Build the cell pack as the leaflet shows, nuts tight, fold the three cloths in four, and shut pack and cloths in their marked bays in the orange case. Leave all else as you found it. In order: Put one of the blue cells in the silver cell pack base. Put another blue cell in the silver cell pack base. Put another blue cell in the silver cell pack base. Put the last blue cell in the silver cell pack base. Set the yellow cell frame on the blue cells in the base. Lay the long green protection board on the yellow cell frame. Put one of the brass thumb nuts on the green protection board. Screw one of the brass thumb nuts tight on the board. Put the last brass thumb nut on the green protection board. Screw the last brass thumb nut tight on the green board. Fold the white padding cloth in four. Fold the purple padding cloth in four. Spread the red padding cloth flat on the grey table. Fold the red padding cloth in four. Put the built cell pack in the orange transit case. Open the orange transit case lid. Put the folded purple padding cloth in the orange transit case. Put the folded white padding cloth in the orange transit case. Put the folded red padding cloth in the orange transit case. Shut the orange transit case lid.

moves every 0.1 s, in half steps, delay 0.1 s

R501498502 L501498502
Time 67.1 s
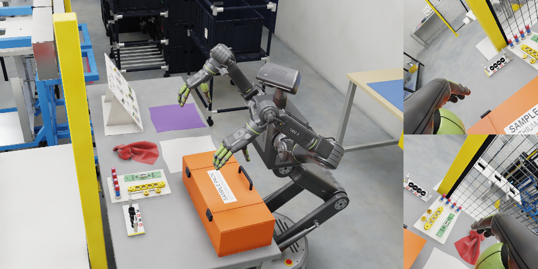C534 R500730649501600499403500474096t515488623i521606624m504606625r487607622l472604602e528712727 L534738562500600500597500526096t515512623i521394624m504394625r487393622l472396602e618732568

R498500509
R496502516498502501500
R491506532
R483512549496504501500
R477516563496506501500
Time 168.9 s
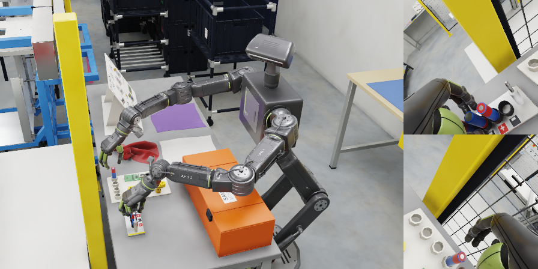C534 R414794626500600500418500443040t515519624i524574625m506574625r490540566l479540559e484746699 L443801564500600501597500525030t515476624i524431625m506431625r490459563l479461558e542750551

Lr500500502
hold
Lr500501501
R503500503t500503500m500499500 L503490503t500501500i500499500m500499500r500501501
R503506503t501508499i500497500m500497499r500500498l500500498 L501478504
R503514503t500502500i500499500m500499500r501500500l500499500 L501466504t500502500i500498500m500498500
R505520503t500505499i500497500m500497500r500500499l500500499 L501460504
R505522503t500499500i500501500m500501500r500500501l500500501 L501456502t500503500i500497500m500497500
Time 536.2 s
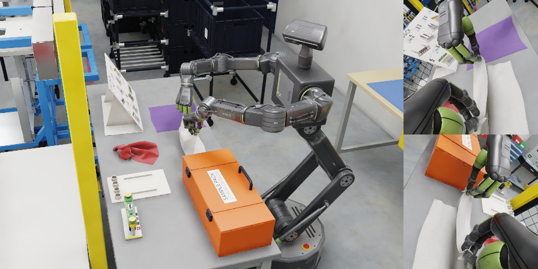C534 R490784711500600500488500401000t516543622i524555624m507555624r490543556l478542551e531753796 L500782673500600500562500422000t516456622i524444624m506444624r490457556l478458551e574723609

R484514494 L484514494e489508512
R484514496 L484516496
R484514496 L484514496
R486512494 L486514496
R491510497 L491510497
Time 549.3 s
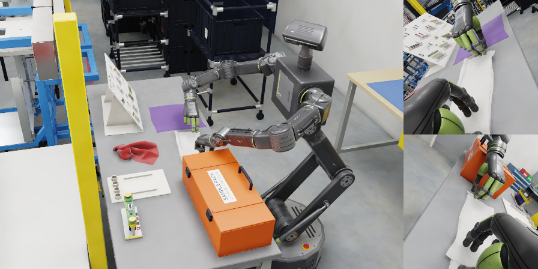C534 R499809724502598483512483402026t515523625i524565626m506564625r490540566l479539560e544768809 L512808672489598514562517423027t513477625i523435626m506435625r490460566l478461559e583737599

R499470475504496501500t500499500i500504500m500504500 L502456491494494495500e501462502
R496476468509496502500t500499500 L502460487494492494500t501498500e502460501
R493478464509496502500t500496500i500504500m500505500 L501458483494492494500e504466501
R495478462509496502500 L502458480494490494500e506468500
R495478464509496502500t500495500i500505500m500505500 L503458482494490494500e508468500
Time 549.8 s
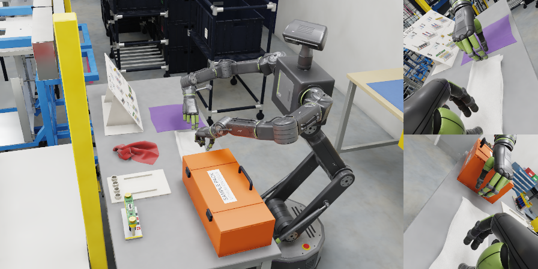C534 R497802717502599488515488402029t515525625i524569626m506569625r490540566l479539560e538764803 L512796668492599509567512426021t515471625i523435626m506435625r490460566l478461559e585728598

R495478464507494502500 L502458485494490494500e505472503
R496478466509494502500t500495500i500505500m500504500 L501458483494490494500e505474503
R496476466509494503500m500503500 L501458483494492494500e507472502
R495480468507496502500t500496500i500503500m500503500 L502462485494492495500
R497486476506498500500m500502500 L503470489494494495500
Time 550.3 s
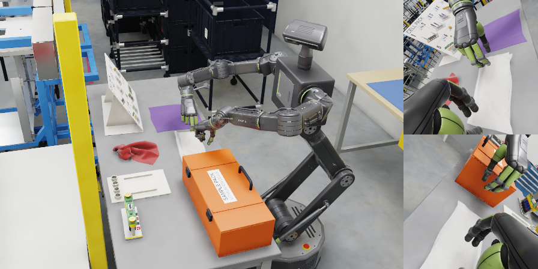C534 R496796707501600497520497402042t515518624i524576626m506575625r490540566l479539560e532760791 L512785663498600503574503433021t515471625i523435626m506435625r490460566l478461559e587719598

R500488485504498501500 L502480493497496497500
R500492494
hold
R502498501 L501498502498500501500
hold
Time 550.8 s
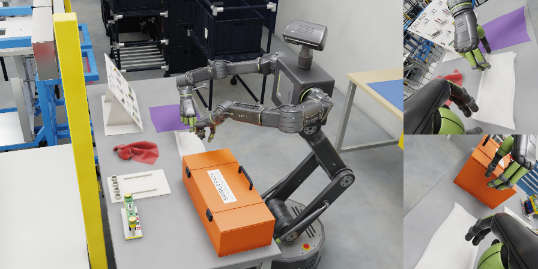C534 R495794703501600500522500402046t515516624i524577626m506577625r490540566l479539560e530758786 L513781661500600500576500435021t515471625i523435626m506435625r490460566l478461559e588716598

hold
R502500499 L506490492
R503504495498500501500 L509480481
R503510489 L510470470
R504512484 L512464465
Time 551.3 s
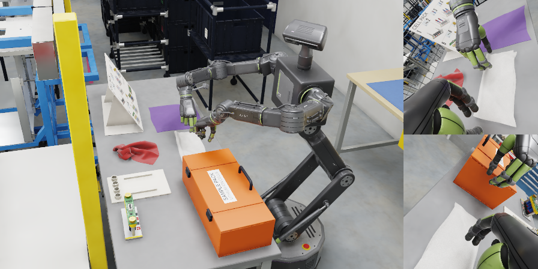C534 R495795703500600499522499402046t515516624i524577626m506577625r490540566l479539560e530758786 L513779659500600499576500435021t515471625i523435626m506435625r490460566l478461559e590716597

R503516482498498501500 L512462463
R503516482 L512462463
R505516482 L512464463
R505516482498500499500 L512464463
R504516484 L512464463e522494491
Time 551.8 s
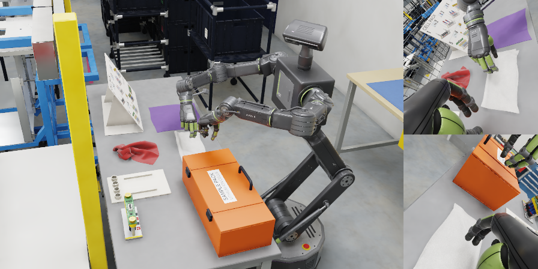C534 R495800698500600498523498403046t515516624i524577626m506577625r490540566l479539560e530761782 L516769649500600500576500435021t515471625i523435626m506435625r490460566l478461559e598716593

R504516484498498501500 L514464462e524494491
R504518486498498501500 L519472461501500502500e531502486
R503520489 L523480458503500503500
R502522493498500501500 L527486456503500503500
R501524498 L527486456504500505500
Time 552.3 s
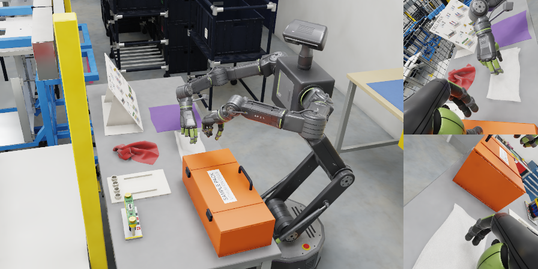C534 R496805693501600497523497403046t515516624i524577626m506577625r490540566l479539560e530764778 L520762637498600501576502435021t515471625i523435626m506435625r490460566l478461559e607717589

R501524502 L527486456504500505500
R501520504 L527486458503500503500
R503514503 L523488466503500503500
R502508501 L517490474
R501502502 L509494487
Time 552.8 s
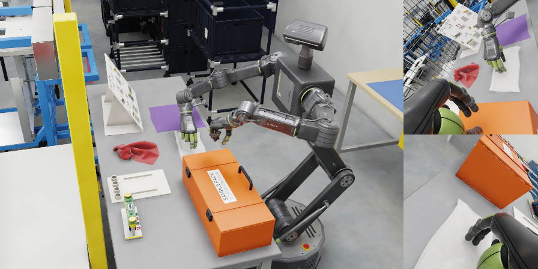C534 R496811693501600496523496403046t515516624i524577626m506577625r490540566l479539560e531767778 L527758626494600505576508435021t515471625i523435626m506435625r490460566l478461559e618722585

L504496499500500500500
hold
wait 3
L501498504
R501498504
hold
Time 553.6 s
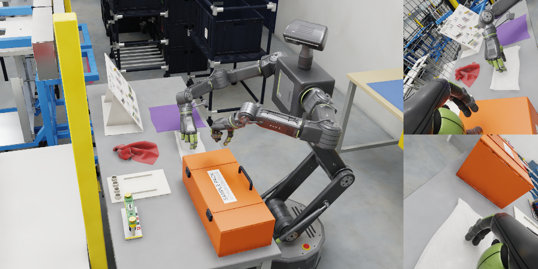C534 R496812693501600496523496403046t515516624i524577626m506577625r490540566l479539560e531767778 L528758624494600505576508435021t515471625i523435626m506435625r490460566l478461559e619722584

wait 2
R501500502
R501508502
R502512501
R502510501
R502508501
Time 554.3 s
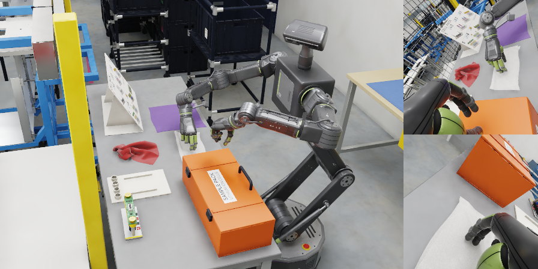C534 R496814693501600496523496403046t515516624i524577626m506577625r490540566l479539560e531768777 L528758624494600505576508435021t515471625i523435626m506435625r490460566l478461559e619722584

R502506501
R503508503
hold
R501510504
hold
R501508504t500504500i500497500m500498500
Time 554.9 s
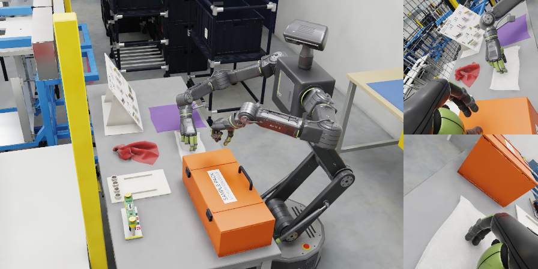C534 R496814693500600497523497403047t515516624i524577626m506577625r490540566l479539560e532768777 L528758624493600505576508435021t515471625i523435626m506435625r490460566l478461559e619722584

Rt501510499i499494499m500495499r500501498l500500498
Rt501516497i499491498m500493498r500500497l501500497
Rt501514498m500494499
Rt501510498i500495499m500495499r500500497l501501497
Rt500502500i500498500m500498500r500500497 L503496503
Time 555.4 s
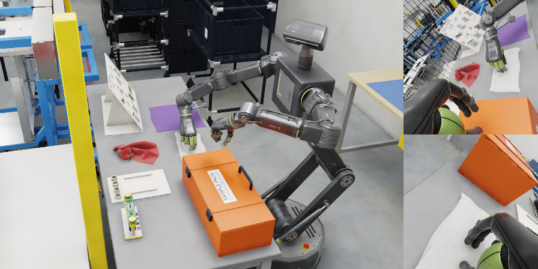C534 R495815693501600497523497403025t516529622i523568624m506570624r490540563l479539557e532768777 L527758624494600505576508435021t515471625i523435626m506435625r490460566l478461559e619722584

R504506501t500498502i500500501m500500501l500500498
Rt500496502r500500497l500500498
R503508503r500501498
Rt500497501i500499500m500499500
Rt500496501i501500500r500501501l500500501
Rt500494501i501502500m500501500r500500502
Rt500492502i500504501m500503501r500498503l500500502
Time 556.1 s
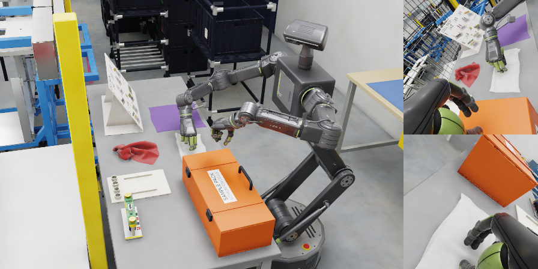C534 R496815692501600496523496403023t516530623i523567625m506569625r490541559l479540554e532768777 L528758624493600505576508435021t515471625i523435626m506435625r490460566l478461559e619722584

Rt499491502i500505501m500504501r500499505l501498503
Rt499490502l501498503
Rt499489502r500501503l500499503
R502510506t500488502i500502500
Rt500487502i500501500
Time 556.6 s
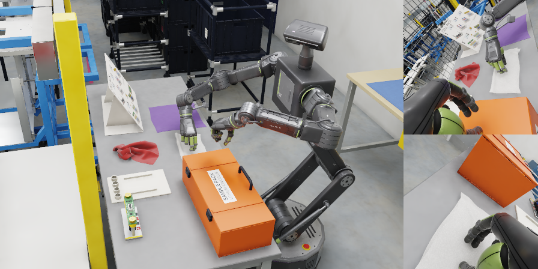C534 R496815692501600496523496403030t515527623i524572626m506573625r491540565l479538558e532768777 L528758624493600505576508435021t515471625i523435626m506435625r490460566l478461559e619722584

Rt500490502i500498500m500498500l500501501
R500510508t500491501
Rt500502500i500497499m500497499
Rt501513497i499494498m500494498r499500498l500500498
R502508506t500502500i500498500m500498500r499500500l501500500
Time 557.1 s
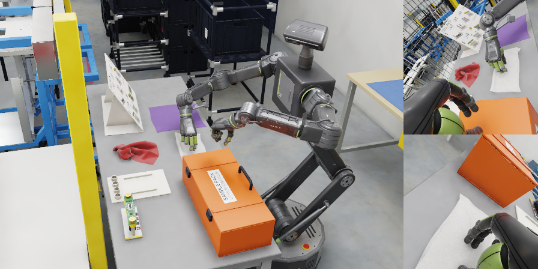C534 R496814692500600496523496403033t515523624i524571625m506571625r491540566l478539560e532768777 L528758624494600505576508435021t515471625i523435626m506435625r490460566l478461559e619722584

R503508503t501508498i500495499m500496499r500500499l501500499
Rt500496501i501500501m500500501r500500502l500500501
Rt500504500i500498500m500497500r501500500
Rt501511497i499495499m500494498r500500498l500500498
R503508503t501516496i499492498m500491497
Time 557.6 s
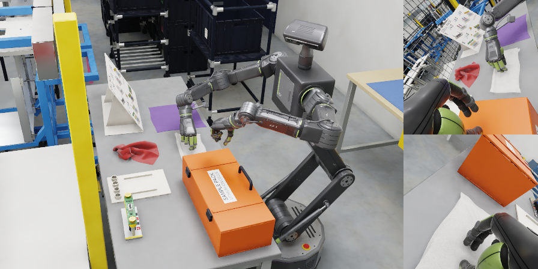C534 R496815693501600496523496403021t515530623i524566625m506567625r490540566l478539559e532768777 L528758624494600505576508435021t515471625i523435626m506435625r490460566l478461559e619722584

Rt502515495i499492498m499492497r500500497
R501506504t501506498i500496499m500496499r500500497l501501498
R501508504t500499502i500499501m500499501l501501498
Rt499495503i500501501m500501502r500500497l501501498
R502508506t499494503r500500497l500500498
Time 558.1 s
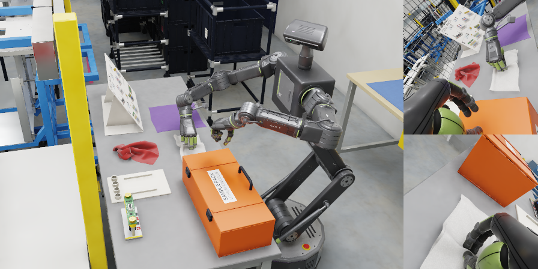C534 R496815692501600496523496403001t517543620i523559623m506558623r490540561l479540556e532769777 L528758624494600505576508435021t515471625i523435626m506435625r490460566l478461559e619722584

Rl500500498
Rt499495502i501501501
Rt499493502i501503501m500502501r500500502l500500502
Rt499490503i501504502m500505502r500500506
Rt499489502i501505501l500499505
Rt499488502i501505501m500505501l500499504
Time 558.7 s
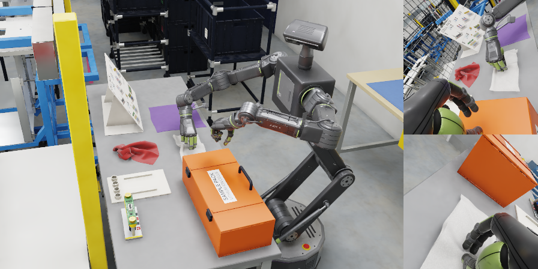C534 R496815692501600496523496403006t516539622i523560624m506560624r491540561l479540555e532769777 L528758624493600505576508435021t515471625i523435626m506435625r490460566l478461559e619722584

Rt499488502i500505501m501504501r499500502
Rt500491503i500502501m501502501r499500502l500500502
Rt500500501i500499500m500498500r500500501l500500501
Rt501510498i499494499m499493498r500501498l501500498
R502510506t502519494i499490497m499489496r500500497
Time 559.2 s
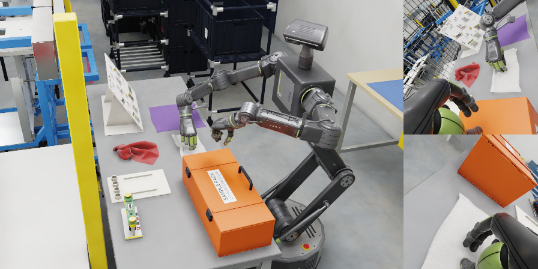C534 R496815692500600496523496403015t515533623i524564625m507564625r490540566l478539560e532769777 L528758624493600505576508435021t515471625i523435626m506435625r490460566l478461559e619722584

Rt502518493i499491497m500490496r500500497
Rt501512495i499493497r500500497l501500497
Rt501511495m500493497r500500497
R504508505r500500497
Rt501512495i499493498r500500497l500500498
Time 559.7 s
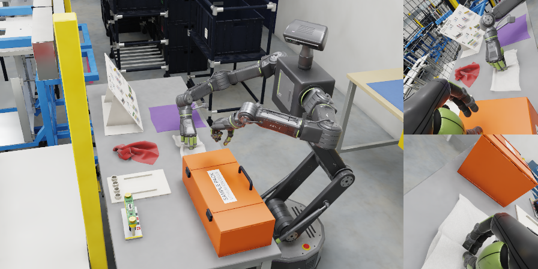C534 R496815692501600496523496403000t516543621i523558623m507558623r490540561l479539555e532769777 L528758624494600505576508435021t515471625i523435626m506435625r490460566l478461559e619722584

Rl500500498
Rr500501497l500501498
R502510506m499492497l500501498
Ri499493498
Rr499501499l500501499
Ri499492498
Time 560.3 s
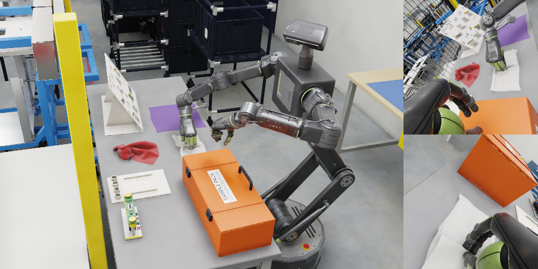C534 R496815692501600495523495403000t516543621i523558624m506557624r490541557l478541551e532769777 L528758624493600505576508435021t515471625i523435626m506435625r490460566l478461559e619722584

Rt501513495r500502499l500501499
hold
R502510506m499492497
Rt501514494i499492497
Rm500491496
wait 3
R501500504
R504502505
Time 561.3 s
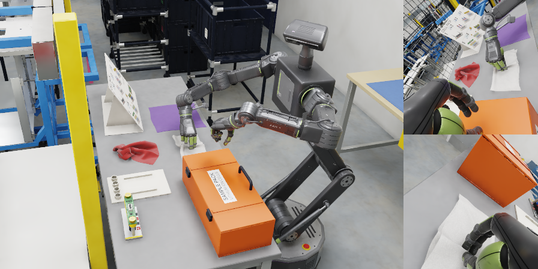C534 R496815692501600496523496403000t516543621i523557624m507557624r490543556l478542551e532769777 L528758624494600505576508435021t515471625i523435626m506435625r490460566l478461559e619722584

R503498503502500501500
R503490503
R503484503502500501500
R502480501
R502480501502500499500
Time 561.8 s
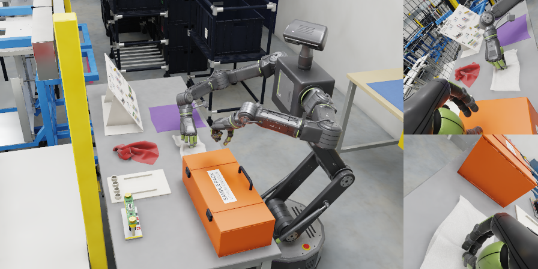C534 R496813693500600498523498403000t516543622i523557624m507557624r490543556l478542551e531768777 L528758624494600505576508435021t515471625i523435626m506435625r490460566l478461559e619722584

R501482502502500499500
R501482502502500501500
R502482501
R502482501502500499500
R501482502502498499500
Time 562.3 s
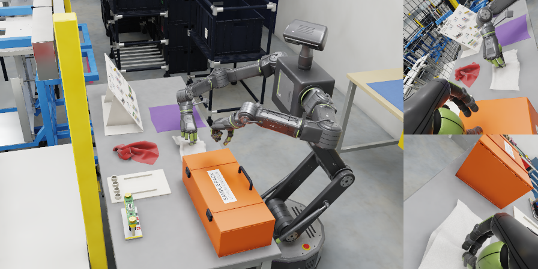C534 R496809693500600500523500403000t516543622i523557624m507557624r490543556l478542551e530765777 L528758624494600505576508435021t515471625i523435626m506435625r490460566l478461559e619722584

R501484502
R502490501
hold
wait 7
R501492502
R502486501
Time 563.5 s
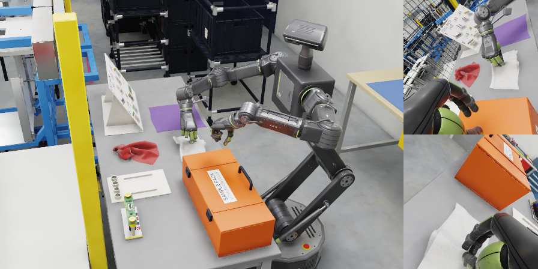C534 R496806692500600501524501403000t516543622i523557624m507557624r490543556l478542551e530764776 L528758624494600505576508435021t515471625i523435626m506435625r490460566l478461559e619722584

R502476501
R502468501501502502500
R502464499
R504464499
R504462499
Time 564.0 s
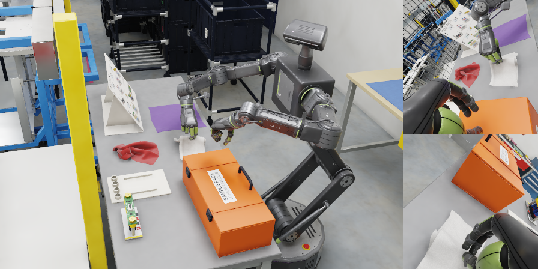C534 R496800692499600501523501403000t516543622i523557624m507557624r490543556l478542551e529761776 L528758624494600505576508435021t515471625i523435626m506435625r490460566l478461559e619722584

R504462499
R504464499
R503464497
R504466493
R505470488e494480487
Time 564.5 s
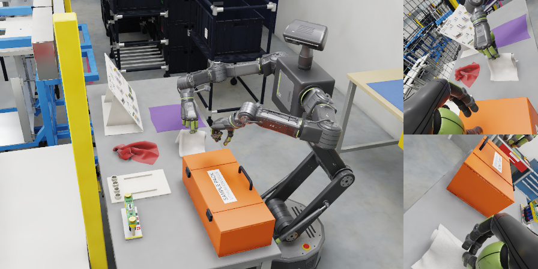C534 R496790691499600501523501403000t516543622i523557624m507557624r490543556l478542551e527757775 L528758624494600505576508435021t515471625i523435626m506435625r490460566l478461559e619722584

R507476481e495482483
R510480476e497490478
R508478472e498490473
R508480472498500501500e496488474
R510482472
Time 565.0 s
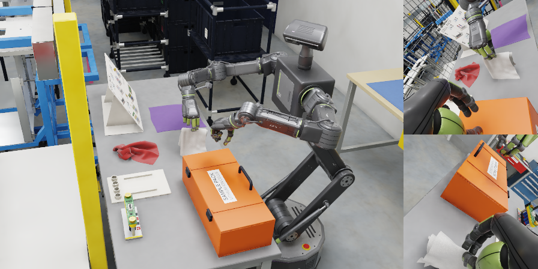C534 R498784685499600501523501403000t516543622i523557624m507557624r490543556l478542551e526753770 L528758624494600505576508435021t515471625i523435626m506435625r490460566l478461559e619722584

R511482474
R510486472498500499500
R508492472
R510494470496500499500
R512496469494500500500
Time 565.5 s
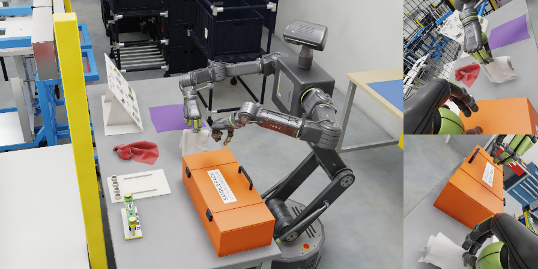C534 R500781676500600500523500403000t516543622i523557624m507557624r490543556l478542551e526751763 L528758624494600505576508435021t515471625i523435626m506435625r490460566l478461559e619722584

R512498469
R510498470496500499500
R510498470494500500500
R510498470
R510498470496500499500
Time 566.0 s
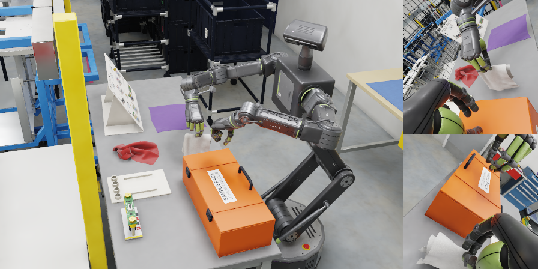C534 R503780667501600495523495403000t516543622i523557624m507557624r490543556l478542551e527751757 L528758624494600505576508435021t515471625i523435626m506435625r490460566l478461559e619722584

R510498472496500499500
R509498481
R505496490498500501500
R503496497
hold
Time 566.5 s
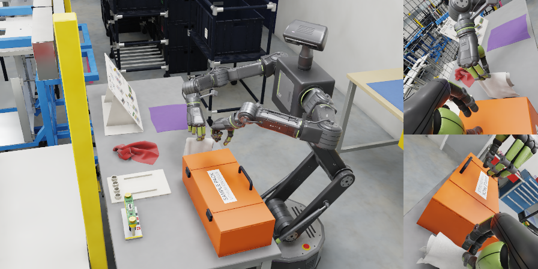C534 R504780660501600493523493403000t516543622i523557624m507557624r490543556l478542551e528751752 L528758624494600505576508435021t515471625i523435626m506435625r490460566l478461559e619722584

hold
hold
hold
hold
R501498504
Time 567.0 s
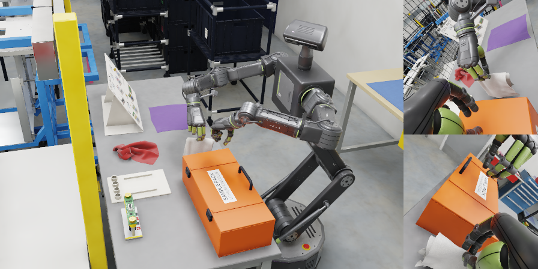C534 R505780659501600492523492403000t516543622i523557624m507557624r490543556l478542551e528751752 L528758624494600505576508435021t515471625i523435626m506435625r490460566l478461559e619722584

hold
hold
hold
hold
hold
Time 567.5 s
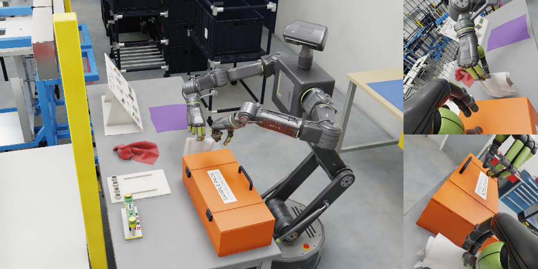C534 R505780659501600492523492403000t516543622i523557624m507557624r490543556l478542551e528752752 L528758624494600505576508435021t515471625i523435626m506435625r490460566l478461559e619722584

hold
hold
hold
hold
hold
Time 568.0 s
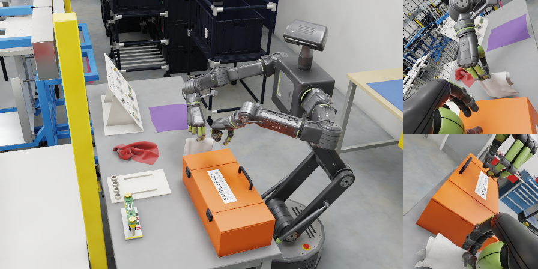C534 R505780659501600492523492403000t516543622i523557624m507557624r490543556l478542551e528752752 L528758624494600505576508435021t515471625i523435626m506435625r490460566l478461559e619722584

hold
hold
hold
hold
hold
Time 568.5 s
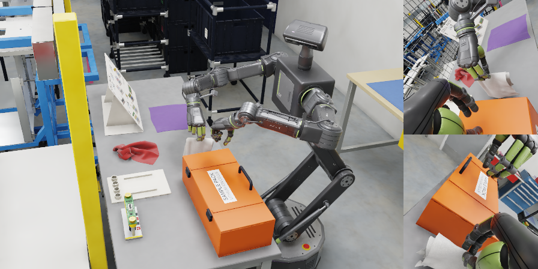C534 R505780659501600492523492403000t516543622i523557624m507557624r490543556l478542551e528752752 L528758624494600505576508435021t515471625i523435626m506435625r490460566l478461559e619722584

hold
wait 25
R502504499
R503510497
R505516496
R505520494498500499500
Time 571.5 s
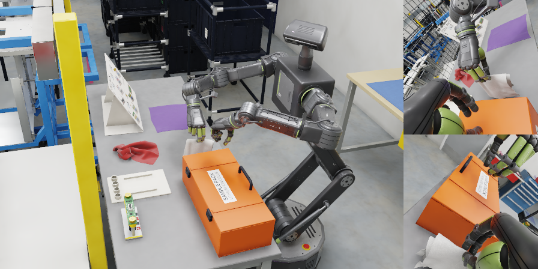C534 R505782659501600492523492403000t516543622i523557624m507557624r490543556l478542551e528752751 L528758624494600505576508435021t515471625i523435626m506435625r490460566l478461559e619722584

R503520497
R501516504498500499500
R498510515496500499500e499506517
R495506526492500500500
R495502531491500498500
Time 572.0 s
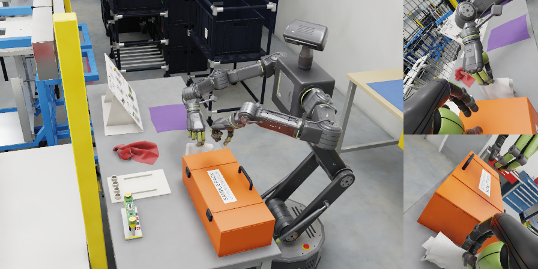C534 R505787659502599489523489403000t516543622i523557624m507557624r490543556l478542551e528755752 L528758624493600505576508435021t515471625i523435626m506435625r490460566l478461559e619722584

R497504530493500496500
R496504528491500498500
R494502529491500498500
R494502529493500498500
R494502529493500498500
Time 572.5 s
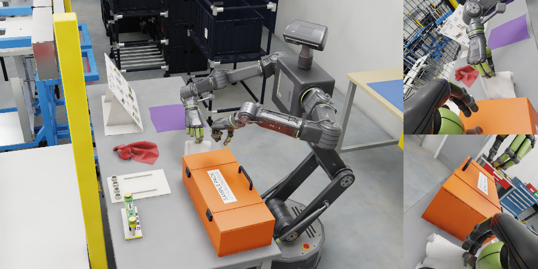C534 R503788667504598481523481405000t516543622i523558624m507557624r490543556l478542551e528760762 L528758624494600505576508435021t515471625i523435626m506435625r490460566l478461559e619722584

R494504529493500498500
R496504528491500498500
R496508528491500498500
R495512526493498498500
R495514525493500496500
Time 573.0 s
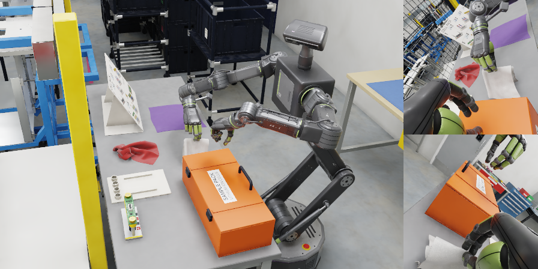C534 R501791674506596474522473406000t516543621i523558624m507557624r490543556l478542551e530765769 L528758624494600505576508435021t515471625i523435626m506435625r490460566l478461559e619722584

R495514525493500498500
R497516524493500498500
R496514522493500498500
R497516524493500498500
R497514524491500498500
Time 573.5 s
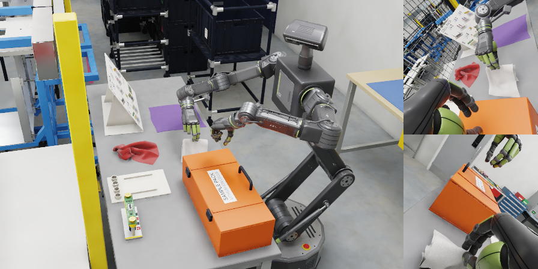C534 R499795679508594468522467408000t516543621i523558624m507557624r490543556l478542551e532770775 L528758624494600505576508435021t515471625i523435626m506435625r490460566l478461559e619722584

R498512520
R498508513496500499500
hold
R501498504
hold
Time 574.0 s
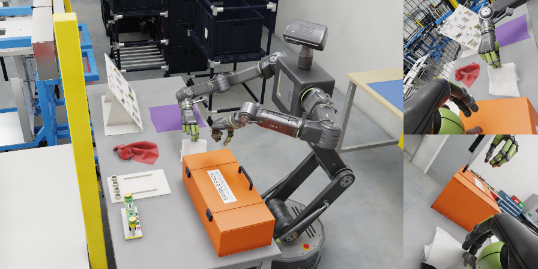C534 R499798683509593463522462410000t516543621i523558624m507557624r490543556l478542551e534773778 L528758624494600505576508435021t515471625i523435626m506435625r490460566l478461559e619722584

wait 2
R500502506
R499506511498500501500
R497512518496500499500
R496514522493500498500
R496516522493500498500
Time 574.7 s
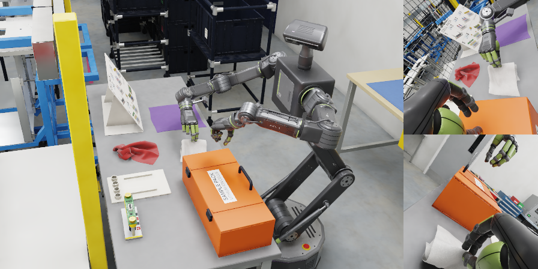C534 R498799684509592462521461410000t516543621i523558624m507557624r490543556l478542551e535774779 L528758624494600505576508435021t515471625i523435626m506435625r490460566l478461559e619722584

R496516522494500500500
R498516521496500499500
R498516521496500499500
R496518520493500498500
R496518520493500498500
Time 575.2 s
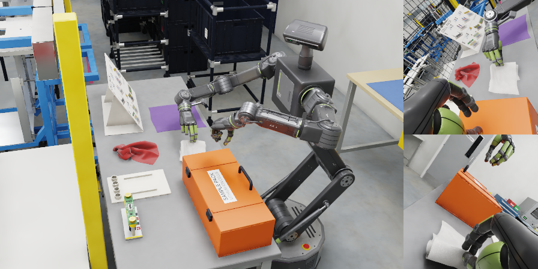C534 R497804690510590457521456413000t516543621i523558624m507557624r490543556l478542551e538778782 L528758624494600505576508435021t515471625i523435626m506435625r490460566l478461559e619722584

R499518517495500497500
R499520517496500499500e504506505
R498516513496500499500
R499510511496500499500
hold
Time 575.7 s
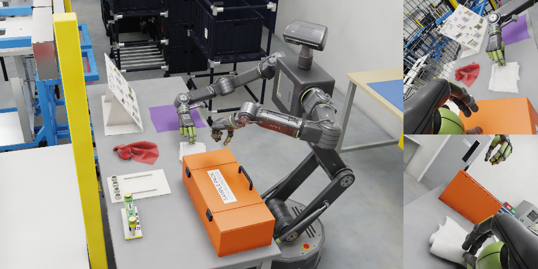C534 R496810694511587453520451415000t516543621i523558624m507557624r490543556l478542551e540781784 L528758624494600505576508435021t515471625i523435626m506435625r490460566l478461559e619722584

R501500504
R501498502
hold
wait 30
R501496502t501512496i499492498m499492497r499500501l500500501
R501494502t500503499i499497499m499497498r500499504
